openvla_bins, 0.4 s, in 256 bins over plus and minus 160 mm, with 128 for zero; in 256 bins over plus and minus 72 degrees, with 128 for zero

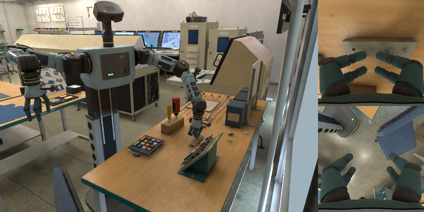R -526 34 958, 2 94 35, 7 35 -94, 78, tips 19 -47 131, 19 47 131, -19 47 131, -19 -47 131. L 232 200 1409, -6 92 39, -50 31 -81, 16, tips 19 16 109, 19 -16 109, -19 -16 109, -19 15 109. Base. Camera 703, -1 -94 -35

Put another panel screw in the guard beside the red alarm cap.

128 128 128 128 128 128 178 128 128 128 128 128 128 128 128 128 128 128 128 128 135 130 128 128 128 14 128 124 129 128 132 128 128 132 128 128 124 129 128 128 128
